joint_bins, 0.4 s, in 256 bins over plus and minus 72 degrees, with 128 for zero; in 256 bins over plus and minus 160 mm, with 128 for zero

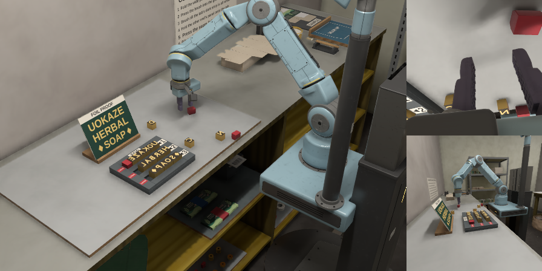R joints 4 39 33 98 -42 59 34, 561 166 73, 0 1 -100, -17 -99 -1, 37. Torso joints 438. Camera -496 1366 1064, 51 -64 -57, -78 -62 0

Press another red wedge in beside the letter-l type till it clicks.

132 128 122 131 132 121 141 132 128
